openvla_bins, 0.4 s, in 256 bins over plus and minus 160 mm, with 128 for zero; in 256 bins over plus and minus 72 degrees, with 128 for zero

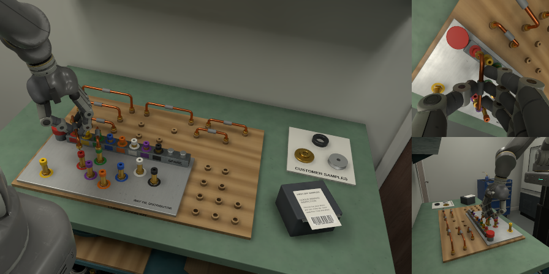R -345 -33 959, 11 69 71, 91 -36 21, 8, tips 0 -16 176, 30 13 178, 0 15 178, -30 12 178. Base. Camera 758, 9 -75 -65

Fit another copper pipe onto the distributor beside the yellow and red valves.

127 132 132 129 130 126 0 128 128 128 128 128 128 128 128 128 128 128 128 128 128 128
